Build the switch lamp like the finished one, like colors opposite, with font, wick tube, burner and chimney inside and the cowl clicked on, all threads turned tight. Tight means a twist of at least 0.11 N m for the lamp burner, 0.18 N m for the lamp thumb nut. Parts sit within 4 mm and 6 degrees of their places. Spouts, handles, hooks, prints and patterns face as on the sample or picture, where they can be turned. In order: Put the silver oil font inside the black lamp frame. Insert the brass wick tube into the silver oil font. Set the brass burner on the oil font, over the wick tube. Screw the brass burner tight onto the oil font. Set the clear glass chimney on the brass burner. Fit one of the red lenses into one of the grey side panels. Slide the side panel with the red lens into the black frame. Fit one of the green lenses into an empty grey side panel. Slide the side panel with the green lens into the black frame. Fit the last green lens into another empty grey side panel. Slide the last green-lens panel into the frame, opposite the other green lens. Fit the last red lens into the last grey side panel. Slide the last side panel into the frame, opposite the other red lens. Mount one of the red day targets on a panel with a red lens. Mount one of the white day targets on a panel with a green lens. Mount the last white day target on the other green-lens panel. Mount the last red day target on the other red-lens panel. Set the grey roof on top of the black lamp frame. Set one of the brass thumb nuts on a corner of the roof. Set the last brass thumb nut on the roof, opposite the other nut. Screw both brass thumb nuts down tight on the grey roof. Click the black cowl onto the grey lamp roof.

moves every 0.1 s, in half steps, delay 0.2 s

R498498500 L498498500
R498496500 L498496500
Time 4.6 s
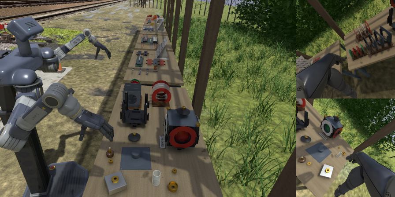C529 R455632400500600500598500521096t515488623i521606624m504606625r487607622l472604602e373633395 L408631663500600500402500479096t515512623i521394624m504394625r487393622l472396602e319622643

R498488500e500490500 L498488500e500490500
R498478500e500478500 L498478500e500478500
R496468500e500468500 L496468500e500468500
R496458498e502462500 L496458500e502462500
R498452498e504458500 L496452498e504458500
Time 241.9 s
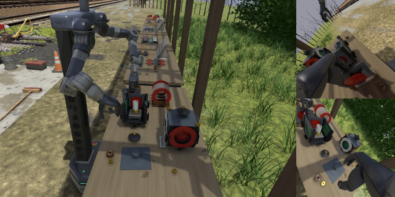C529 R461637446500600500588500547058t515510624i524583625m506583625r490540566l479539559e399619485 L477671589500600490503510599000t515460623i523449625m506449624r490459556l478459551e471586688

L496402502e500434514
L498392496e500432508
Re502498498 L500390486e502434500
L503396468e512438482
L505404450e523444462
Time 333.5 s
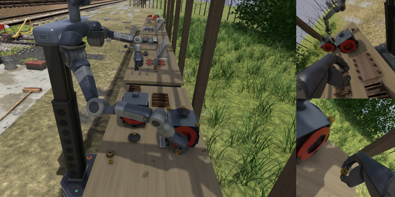C529 R547674427500600500600500497017t515530624i524561625m506562625r490543555l478542551e446625447 L484643636500600500485500599015t515468624i524438626m507438625r490460566l478461560e409577670

R498480500e502470502 L496480498e506476500
Re502486502
hold
hold
L498498500
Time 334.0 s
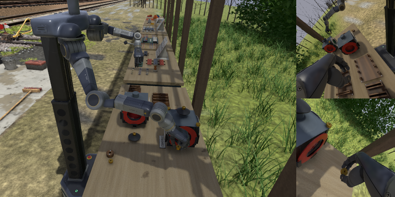C529 R547667427500600500600500497017t515530624i524561625m506562625r490543555l478542551e447617447 L484636636500600500485500599015t515468624i524438626m507438625r490460566l478461560e409569670

L498498500
R496488500
R494466504
R488448514500496500500
R477438534500488500500
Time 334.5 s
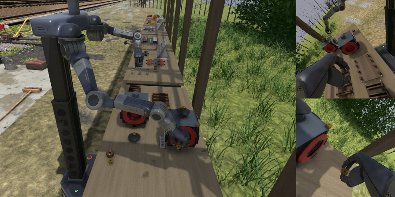C529 R547666427500600500600500497017t515530624i524561625m506562625r490543555l478542551e446617447 L484636636500600500485500599015t515468624i524438626m507438625r490460566l478461560e409569670

R465444555500480500500
R452462577500474500500
R444480591502470500500
R442488595502468500500e464530515
R442490595500468502500e466526515
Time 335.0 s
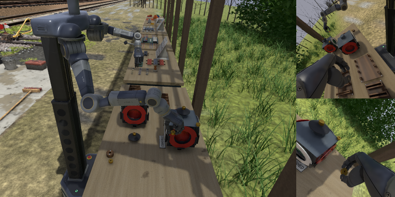C529 R539653441501600499599499513017t515530624i524561625m506562625r490543555l478542551e440621447 L484636636500600500485500599015t515468624i524438626m507438625r490460566l478461560e409569670

R442490595500466502500e472524519
R442490595502466500500e474522521
R442490595502468500500
R442492597502468502500
R442492595500468502500
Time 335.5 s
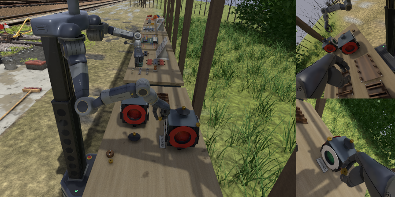C529 R524650467501600500591499542017t515530624i524561625m506562625r490543555l478542551e431628452 L484636636500600500485500599015t515468624i524438626m507438625r490460566l478461560e410569670

R444490593500468500500
R444488593502468500500
R442488593502468502500
R442490593500468502500e498506512
R442490593500468500500e502504510
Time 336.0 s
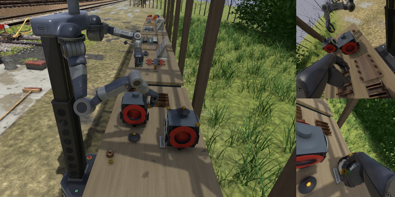C529 R509647493501600500574500567017t515530624i524561625m506562625r490543555l478542551e426634459 L484636636500600500485500599015t515468624i524438626m507438625r490460566l478461560e410569670

R444490591500468500500
R444490591502468502500
R444490593502468500500
R442490593500468500500
R442490591500468500500
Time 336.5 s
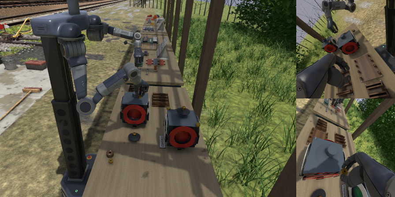C529 R494645519500600500550500586017t515530624i524561625m506562625r490543555l478542551e426635463 L484636636500600500485500599015t515468624i524438626m507438625r490460566l478461560e410569670

R442488591502468500500
R444488591502470500500
R444492591500470500500e556482515
R444498589500470500500e556482519
R450512577502472500500
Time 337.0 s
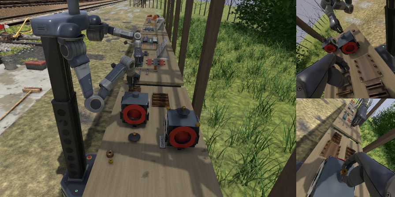C529 R479642545501600499523501597017t515530624i524561625m506562625r490543555l478542551e435634467 L484636636500600500485500599015t515468624i524438626m507438625r490460566l478461560e410569670

R463536559502480500500
R475554538502488500500
R486556516502494500500
R494542502
R496520496
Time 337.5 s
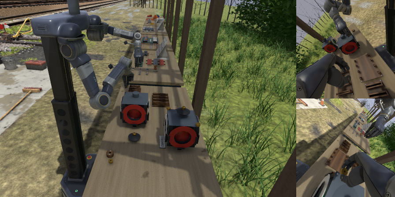C529 R469651562500600499503501600017t515530624i524561625m506562625r490543555l478542551e442633473 L484636636500600500485500599015t515468624i524438626m507438625r490460566l478461560e410569670

hold
R500498498500500500500
R500498498
hold
hold
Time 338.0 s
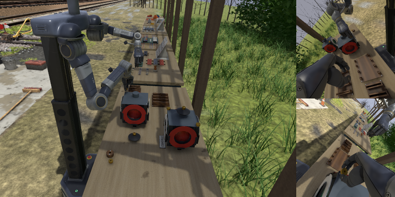C529 R469655562500600500503500600017t515530624i524561625m506562625r490543555l478542551e438635473 L484636636500600500485500599015t515468624i524438626m507438625r490460566l478461560e410569670

hold
R496500496
hold
R498498496
hold
hold
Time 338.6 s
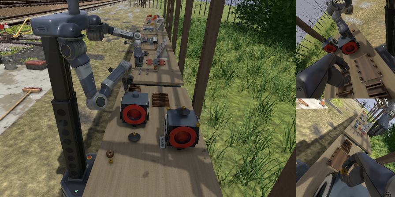C529 R468655561500600500503500600017t515530624i524561625m506562625r490543555l478542551e437635473 L484636636500600500485500599015t515468624i524438626m507438625r490460566l478461560e410569670

hold
R496502496
R496506496
R498508496
R498510496
R498510496
R498508498
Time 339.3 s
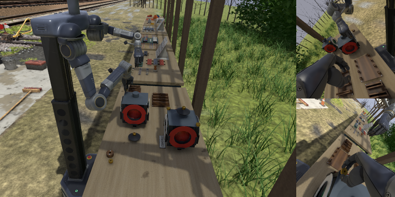C529 R468656561500600500503500600017t515530624i524561625m506562625r490543555l478542551e436635473 L484636636500600500485500599015t515468624i524438626m507438625r490460566l478461560e410569670

R498504498
R498504498500498500500
hold
R496498496
R496498496500504500500
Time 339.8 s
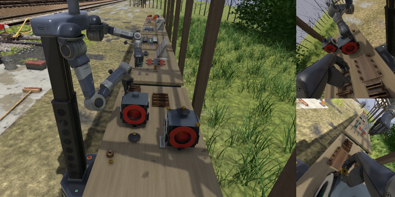C529 R468658561500600500503500600017t515530624i524562625m505563625r490543555l478542551e435636473 L484636636500600500485500599015t515468624i524438626m507438625r490460566l478461560e410569670

R496500496500532500500
R494498498500568500500
R494498498500588500500
R496498500500592500500
R496500500498592500500
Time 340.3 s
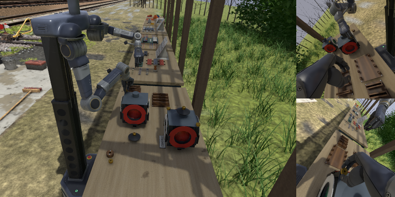C529 R468658561500600500527500596017t514530624i524562625m505563625r490543555l478542551e426639476 L485636636500600500485500599015t515468624i524438626m507438625r490460566l478461560e410569670

R496500498498590500500
R496500498500590500500
R496500498500592500500
R498500500500594500500
R498500500498592500500t505523491i497485495
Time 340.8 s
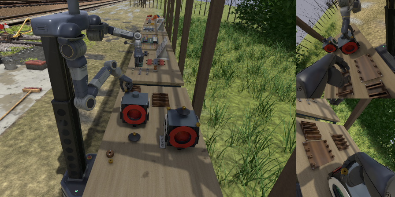C529 R468658562499600500590501544017t514531624i524562625m505563625r490543555l478542551e420641483 L484636636500600500485500599015t515468624i524438626m507438625r490460566l478461560e410569670

R498498500498566498500
R496498500500528500500
hold
hold
R496498500t502515495i499490497m500492497
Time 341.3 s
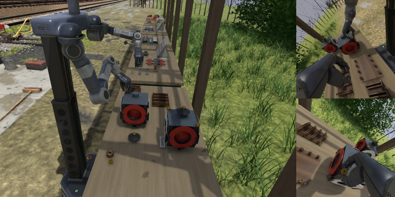C529 R469658562500600500598500480017t515531624i523562626m505563625r490543555l478542551e437637494 L484636636500600500485500599015t515468624i524438626m507438625r490460566l478461560e410569670

R496496500500500500500t500504499i500497499m500498499
Rt500499500i500501500m500501500
Rt500498500i499502500m500502500
Rt500497500i499503500m500503500
Rt500495500i500506500m500505500r500499501l500500501
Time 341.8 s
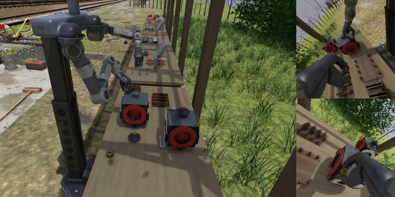C529 R469658562500600500598500480019t515529624i524563626m505564625r490543555l478542551e437637495 L484636636500600500485500599015t515468624i524438626m507438625r490460566l478461560e410569670

Rt500495500i500507499m501506499r500498504l500498504
Ri501505499l500499503
R500496498i500501500m501501500r500498506l501498505
R500476496r500500504l501500503
R498454498i500499500r500500503l500500503
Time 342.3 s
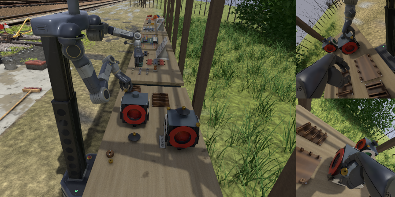C529 R468658562500600500598500480032t515524624i523571625m506572625r490541559l478540554e437637495 L484636636500600500485500599015t515468624i524438626m507438625r490460566l478461560e410569670

R496448502r500500502l500500502e481504532
R498456500r500500502e441516541
R496472496r500500502l501500501e441516531
R496488494r500500502l501500501e472508513
hold
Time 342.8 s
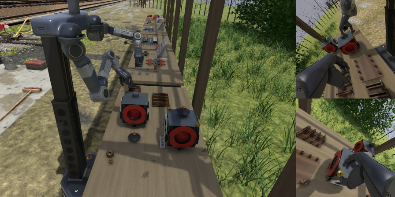C529 R469648562499600500598501480032t515523624i523570625m506571625r490541564l478540558e433637501 L485636636500600500485500599015t515468624i524438626m507438625r490460566l478461560e410569670

Rr500499501l500499501
hold
hold
hold
hold
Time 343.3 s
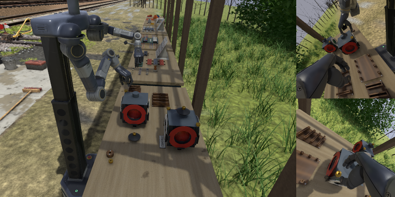C529 R469646562500600500598500480032t515523624i523570625m506571625r490540566l478539559e430638503 L484636636500600500485500599015t515468624i524438626m507438625r490460566l478461560e410569670

R496500500
hold
hold
hold
B496500500
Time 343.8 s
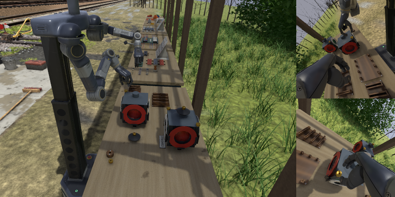C529 R468647562500600500598500480032t515523624i523570625m506571625r490540566l478539559e430638503 L484636636500600500485500599015t515468624i524438626m507438625r490460566l478461560e410569670

R498498498 B485501499
B470502497
B460502496
B461502497
B472501498
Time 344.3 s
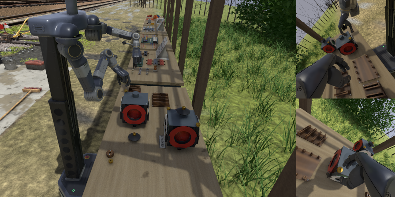C529 R462647562499600500598501480032t515523624i523571625m506571625r490540566l478539559e423638503 L478637636499600500486500599015t515468624i524438626m507438625r490460566l478461560e403569670

B488500499
hold
hold
hold
hold
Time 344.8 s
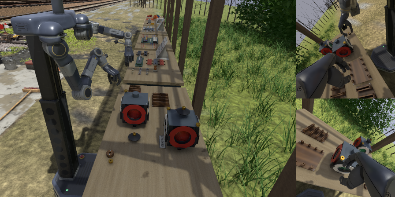C529 R450646563500600500598500479032t515523624i523571625m506571625r490540566l478539559e411638504 L466636636501600500486500599015t515468624i524438626m507438625r490460566l478461560e393569671

hold
hold
hold
hold
hold
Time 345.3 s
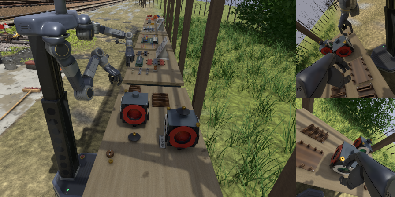C529 R449646563500600500598500479032t515523624i523571625m506571625r490540566l478539559e411638504 L466636637501600500486500599015t515468624i524438626m507438625r490460566l478461560e392569671

R502500498 L502500498
Re488502506
Re476504510
Re474504509
Re476504510
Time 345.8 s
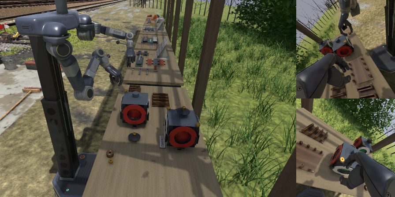C529 R451647563500600500598500479032t515523624i523571625m506571625r490540566l478539559e410638504 L468636636500600500486500599015t515468624i524438626m507438625r490460566l478461560e393569671

Re476504510
Re478502510
hold
hold
hold
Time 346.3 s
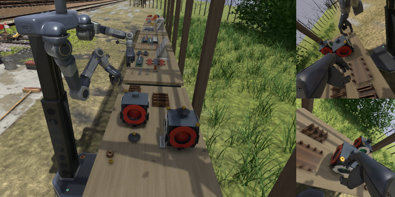C529 R450647563499600500598500479032t515523624i523571625m506571625r490540566l478539559e403639507 L467636636500600500486500599015t515468624i524438626m507438625r490460566l478461560e393569671

R499502474500498500500t500493500i500507500m500506500
R501508446500494500500t500492500m500507500
R504514420500492500500i500506500
R504516402500492500500
R504518392500490500500
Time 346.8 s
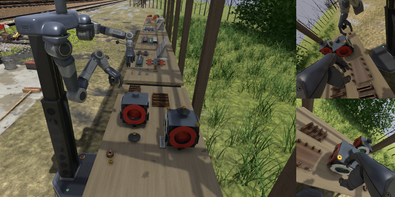C529 R451648555499600500598500482044t515517624i523577625m507577625r490540566l478539559e401640502 L467636637500600500486500599015t515468624i524438626m507438625r490460566l478461560e393569671

R502518390500488498500
R504518392500490498500
R504518392500490500500
R504520392500490500500e415472446
R504520390500490498500e419468456
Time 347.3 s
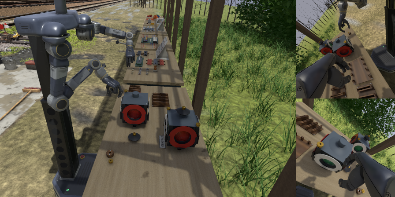C529 R453653527500600500600500492047t515516624i523578625m507578625r490540566l478539559e381641481 L467636636500600500486500599015t515468624i524438626m507438625r490460566l478461560e393569671

R506518390500490498500e425468472
R506518390500490500500e436470489
R504518390500488500500e450474497
R504520390500488500500e464482499
R504520390500490500500
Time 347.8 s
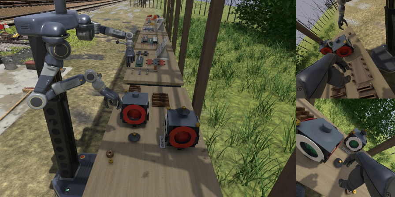C529 R455658497499600500600501502047t515516624i523578625m507578625r490540566l478539559e360633472 L467636636500600500486500599015t515468624i524438626m507438625r490460566l478461560e393569671

R504518390500490498500
R504518390498490498500
R504520392498488500500e520510492
R504528394500486500500e528510485
R504540398500484500500e528506477
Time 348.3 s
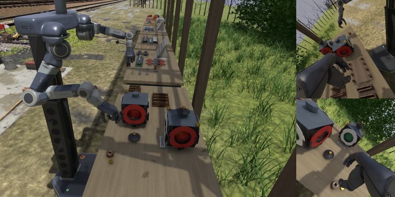C529 R456663467500600500599500512047t515516624i523578625m507578625r490540566l478539559e356631472 L467636636500600500486500599015t515468624i524438626m507438625r490460566l478461560e393569671

R504558410500482498500
R504574424498480498500
R501590444498476500500
R499600464498474500500
R498602480498476498500
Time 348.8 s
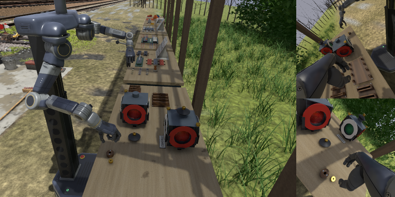C529 R458679444500600500596500529047t515516624i523578625m507578625r490540566l478539559e363632465 L467636636500600500486500599015t515468624i524438626m507438625r490460566l478461560e393569671

R498598492500478498500
R496578500500484500500
R496554500498490500500
R498528500
hold
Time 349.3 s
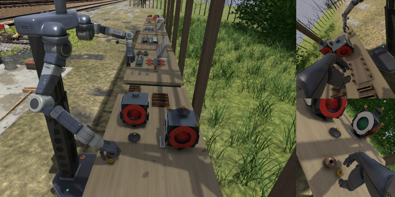C529 R458703440500600500588500547047t515516624i523578625m507578625r490540566l478539559e371632459 L467636636500600500486500599015t515468624i524438626m507438625r490460566l478461560e393569671

hold
hold
hold
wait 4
R500506502t500509500i500492500m500492500
R500514502t500512500i500488500m500488500
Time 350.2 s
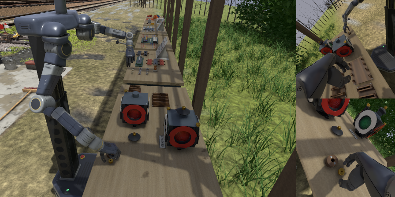C529 R458706440500600500588500548047t515516624i523578625m507578625r490540566l478539559e372632459 L467636636500600500486500599015t515468624i524438626m507438625r490460566l478461560e393569671

R500518502502500498500t500512500i500488500m500488500
R498518502t500510500i500488500m500488500
R498514500t500509501i500495500m500495500
R498508500t500499501i500499500m500499500
Rt501507498i499497499m500497498r500500499l501500499
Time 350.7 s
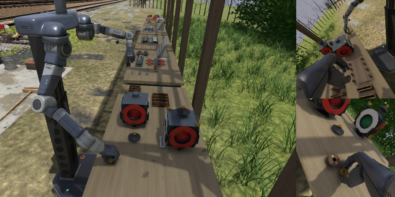C529 R459710441501600500588499548020t515528624i524563626m507564626r490540566l478539559e373633459 L467636636500600500486500599015t515468624i524438626m507438625r490460566l478461560e393569671

Rt502517493i499491497m499492496r500500497l501501498
R498502498t503524491i498488496m499489495l501501497
Rr500500497
Rt502523492i498486496m500487496r500500497l500500498
Rr500500497l500500498
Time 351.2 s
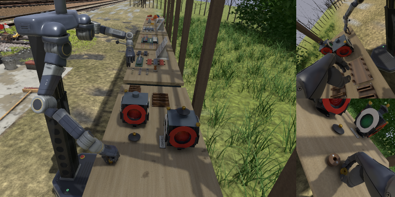C529 R458710441501600500588499548017t515530624i524563625m506562625r490540563l479540557e374633459 L467636636500600500486500599015t515468624i524438626m507438625r490460566l478461560e393569671

Rr500500497l500500498
R498500500t503524491m499488495r500500497l500501498
R498492500
R498482500r500501498l500501498
R498472498
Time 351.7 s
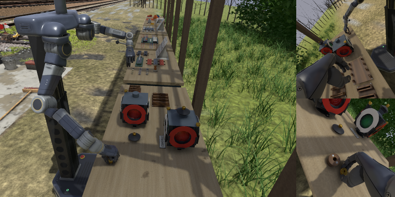C529 R459710441501600500588499548017t515530624i525562626m506562625r490540559l479540554e374633459 L467636636500600500486500599015t515468624i524438626m507438625r490460566l478461560e393569671

R498470500
R498480500i497487495r500501499l500501499
hold
hold
Rr499501499l500500499
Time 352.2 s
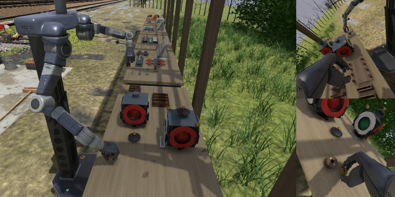C529 R459704441501600500588499548017t515530624i524562626m506562625r490541557l478541552e372632459 L467636636500600500486500599015t515468624i524438626m507438625r490460566l478461560e393569671

R498494500
R498474502
R496452506500502500500
R491436528500504500500
R489430554500506500500
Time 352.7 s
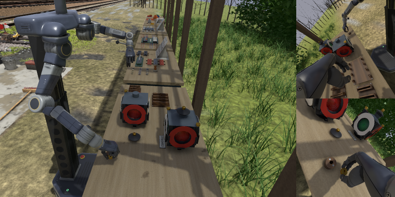C529 R459701441501600500588499547017t515530624i524562626m506562625r490542556l478542551e371632459 L467636636500600500486500599015t515468624i524438626m507438625r490460566l478461560e393569671

R486434576500508500500
R482442588500508502500
R482444592500510500500
R484446592502510500500
R484446594502508500500
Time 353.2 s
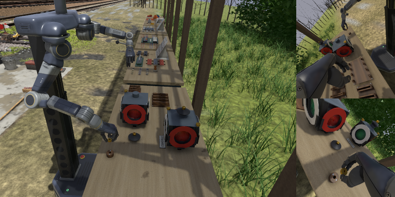C529 R455684459500600500591500541017t515530624i524562626m506562625r490542556l478542551e361632468 L467636636500600500486500599015t515468624i524438626m507438625r490460566l478461560e393569671

R488446592
R504446588502490500500
R520450580502476502500
R533458565502468502500
R541468547500464500500
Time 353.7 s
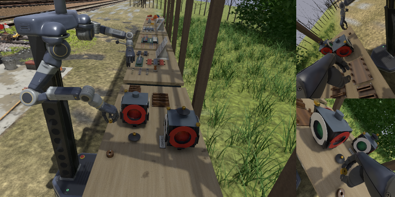C529 R454669484501600500591499542017t515530624i524562626m506562625r490542556l478542551e354629472 L467636636500600500486500599015t515468624i524438626m507438625r490460566l478461560e393569671

R541476535500462500500
R539478527500462500500
R540480525500462500500
R539482527502462500500
R537482529502462500500
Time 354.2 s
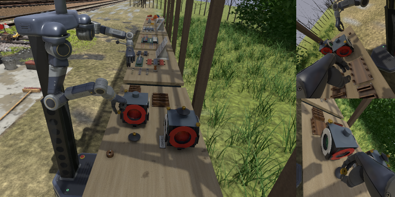C529 R466661495500600500572500570017t515530624i524562626m506562625r490542556l478542551e377640482 L467636636500600500486500599015t515468624i524438626m507438625r490460566l478461560e393569671

R539480527500462500500
R542478523500462500500
R542478521500462498500
R542478521500462498500
R540478523500464498500
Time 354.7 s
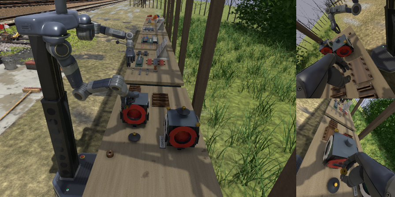C529 R477656503500600501542499591017t515530624i524562626m506562625r490542556l478542551e407638508 L467636637500600500486500599015t515468624i524438626m507438625r490460566l478461560e393569671

R538480523500466498500e552484479
R534482521500468500500e541496447
R532484519500470500500e539494437
R536484523500466500500e547484443
R540482525500464500500e555474453
